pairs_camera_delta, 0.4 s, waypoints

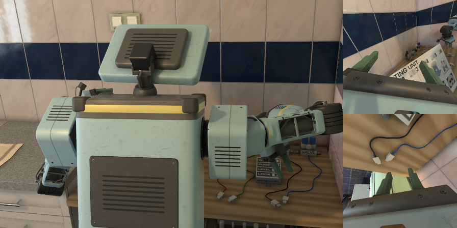R 434 223 1568, 43 90 4, 80 -40 43, 42. L -241 -59 1729, 91 -14 39, 37 68 -63, 110. Base. Camera 956, -6 -92 -39

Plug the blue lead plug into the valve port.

R: position x=+9 y=+14 z=+4 rotation rx=+4.8 ry=+23.2 rz=+11.5 | L: position x=+0 y=+0 z=+0 | base forward=+0 left=+0 turn_left=+0.0
